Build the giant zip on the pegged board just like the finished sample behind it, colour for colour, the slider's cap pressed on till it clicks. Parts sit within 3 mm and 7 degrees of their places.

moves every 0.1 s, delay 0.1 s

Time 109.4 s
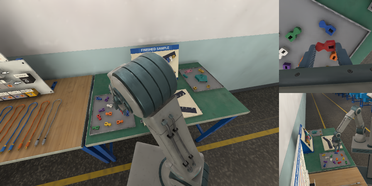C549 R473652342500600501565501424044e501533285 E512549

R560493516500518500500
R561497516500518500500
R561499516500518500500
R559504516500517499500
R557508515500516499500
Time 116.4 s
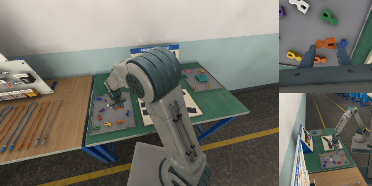C549 R467651348500600501586500551044e508534295 E512549

R559497513500464499500
R559499513500464499500
R559499513500464500500
R559501513500464500500
R559503513500465499500
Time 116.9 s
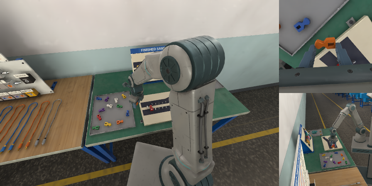C549 R497649355499600500539500592044e526529297 E512549

R557506513500466499500
R552509512500468500500
R538511509500477500500
R522510505500486500500
R509506502
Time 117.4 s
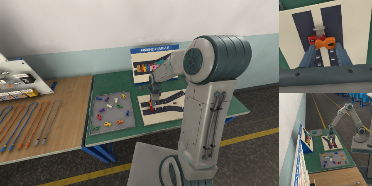C549 R524653361499600500485500599044e540530302 E512549

R503502500
R501500500501499500500
hold
R500500500500500500500
hold
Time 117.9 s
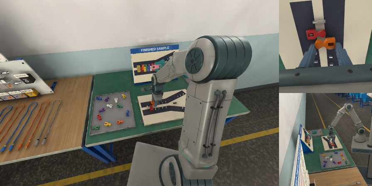C549 R526654361499600500479499598044e541531303 E512549

R499504500
R499507500500500499500
R499509499
R499509499
R500509499e496503505
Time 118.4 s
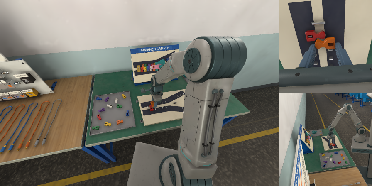C549 R526657361500600500479500598044e540532304 E512549

R500508500e496503505
R499505500e497502503
R500502500
hold
hold
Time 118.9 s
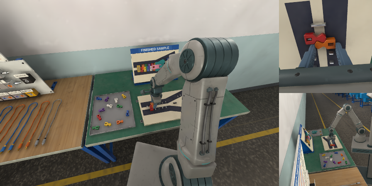C549 R526660361500600500479500598044e539533307 E512549

R500500500500500500510
hold
hold
hold
R500495500
R499487501
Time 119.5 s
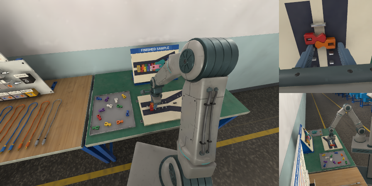C549 R526660361500600500479500598054e539533307 E512549

R488481505500497500500
R471478513500493500500
R454480521500489500500
R446486525500487500500
R443492526500486500500
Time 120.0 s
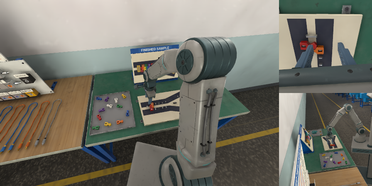C549 R512650367500600500468500595054e536532305 E512549

R443497526500486501500
R442500526500486501500
R443504526500486500500
R444508526500486500500
R447513525500487501500e470533525
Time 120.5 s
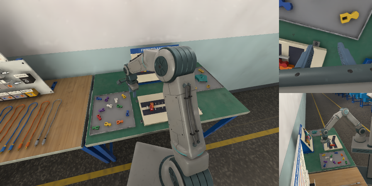C549 R483650380501600500446501584054e525542317 E512549

R458516520501489501500
R473517512501493500500
R489513505
R497506502
hold
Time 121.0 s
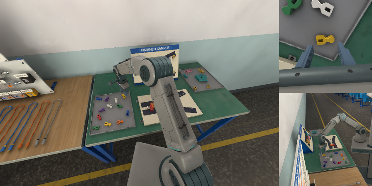C549 R467657387501600500435501576054e514555326 E512549

hold
R501500500
hold
hold
R501500500
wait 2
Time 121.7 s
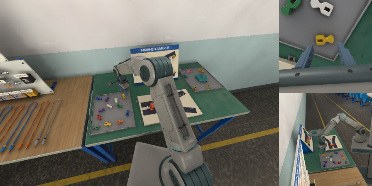C549 R467658387500600500435500576054e514556326 E512549

hold
R501507500
R501514500500500501500
R500517500
R500513500
R500508500
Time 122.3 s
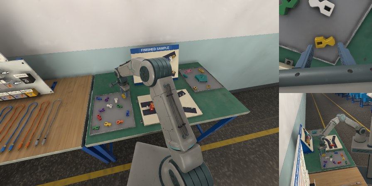C549 R467663387500600500435500576054e514557327 E512549

hold
hold
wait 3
R499499499
hold
hold
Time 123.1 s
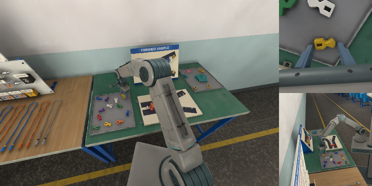C549 R467664387500600500435500576054e513558328 E512549

hold
R500500500500500500460
R500500500500500500460
R500500500500500500460
R500500500500500500490
R500499500500500500490
R500492500500500500490
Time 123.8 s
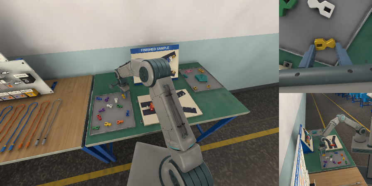C549 R467664387500600500435500576044e513558328 E512549

R503483499
R515475493500503500500
R529472486500506500500
R542476479500509500500
R549483476500511500500
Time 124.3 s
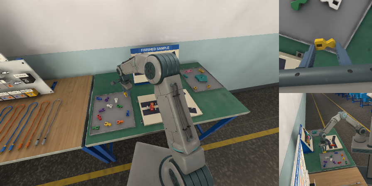C549 R475654384499600500439499579044e518551323 E512549

R552490474499512500500
R553493474499512500500
R553496474499512499500
R552498474499513499500
R552500474499512500500
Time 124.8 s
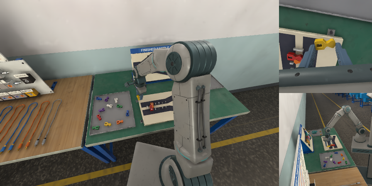C549 R502649371499600500458500591044e531536310 E512549

R553502474500512500500
R551505475500512500500
R546509477499511499500
R534511484499508499500
R520511491
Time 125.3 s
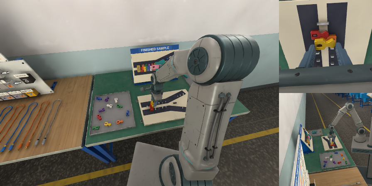C549 R527652359499600500478500597044e541529300 E512549

R508507496500502500500
hold
R500500500500500500500
hold
R500500500
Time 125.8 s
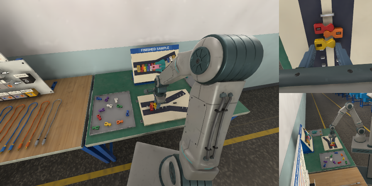C549 R530654357500600500480500598044e543529300 E512549

hold
R500501500
R499505500
R499508500
R499509500
R500509499
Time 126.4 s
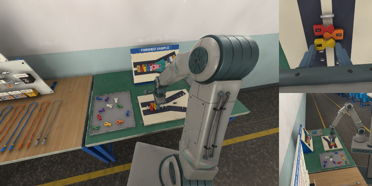C549 R530657357500600500480500598044e542530301 E512549

R500509499e494503506
R500507500e495502504
Re497501502
R500501500
hold
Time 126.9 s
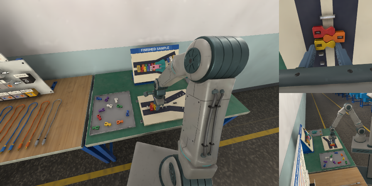C549 R530660357500600500480500598044e541531304 E512549

hold
R500500500500500500510
hold
hold
hold
R499495499500501500500
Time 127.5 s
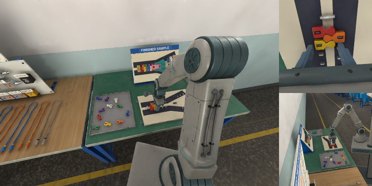C549 R530660357500600500480500598054e541531304 E512549

R497487499
R485481494500507500500
R466480487500516500500
R449484480500524499500
R441488477500528499500
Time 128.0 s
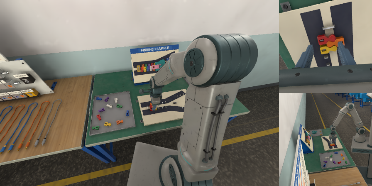C549 R521653353500600500495500600054e538528298 E512549

R439492476500530500500
R438494475500530501500
R438496475500530501500
R438498476499530500500
R438499476499530500500
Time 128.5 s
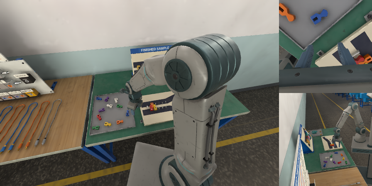C549 R489649341500600501546499589054e525527290 E512549

R437500476500530500500
R438501475500531500500
R438503475500531501500
R438504476500530501500
R438506475500530501500
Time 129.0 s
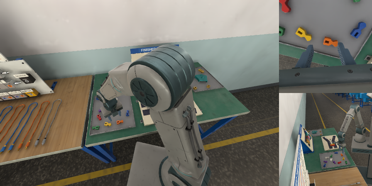C549 R457650328500600500585500553054e509530287 E512549

R439508476500529500500
R442512477500528500500e459521488
R453514482500523501500e465520489
R470514488500515501500
R486511495500508501500
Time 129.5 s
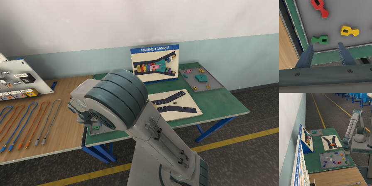C549 R429655317500600500600499509054e489540282 E512549

hold
hold
hold
hold
R500500500
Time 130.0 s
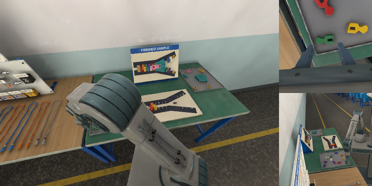C549 R427657316500600500600500504054e486542281 E512549

R500501500
R500507500
R499513500
R499515500
R500513500
R501508500
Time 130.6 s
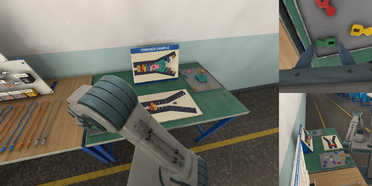C549 R426662316500600500600500505054e484544282 E512549

hold
hold
hold
R500500500500500500460
R500500500500500500460
R500500500500500500460
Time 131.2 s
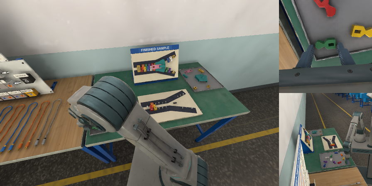C549 R426664316500600500600500505044e483545283 E512549

R501500500500500500490
R501495500500500500490
R501487500500499500490
R510479504500495500500
R527475511500487500500
R544477519500480500500
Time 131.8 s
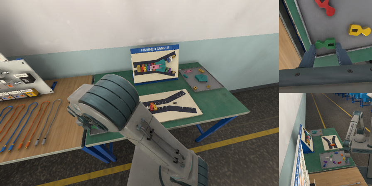C549 R428659316500600500600500507044e486543282 E512549

R553482523500476500500
R556489524500475499500
R557492525500474499500
R558494525500473499500
R558495525500473500500
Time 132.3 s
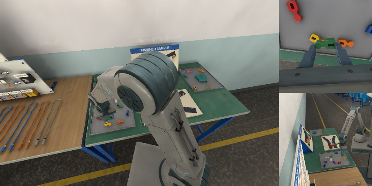C549 R453651328500600500589500547044e505532287 E512549

R558496525500473500500
R558497525500473499500
R558498525500473499500
R558499525500473499500
R558500525500473500500
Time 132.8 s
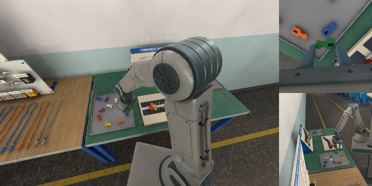C549 R483649341500600500557500582044e521528291 E512549

R558501525500473500500
R558502525500473499500
R557503525500473499500
R556505524500473500500
R555508524500474500500
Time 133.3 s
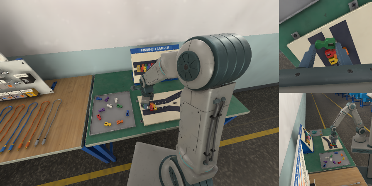C549 R513650354500600500512500599044e534528296 E512549

R545509520500479500500
R530510513500486499500
R516508507501492499500
hold
hold
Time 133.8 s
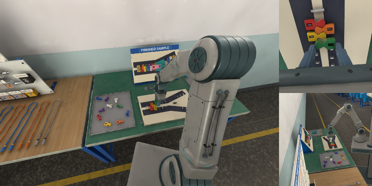C549 R533654362501600499480501598044e543531303 E512549

hold
R499503499
R499506499500500501500e497502503
R500508500
R500509500
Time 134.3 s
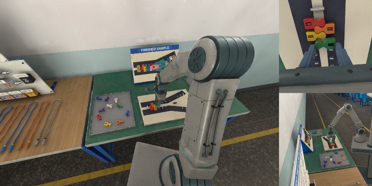C549 R533656362501600500480500598044e543531304 E512549

R499509500
R499509500
hold
R500502499
hold
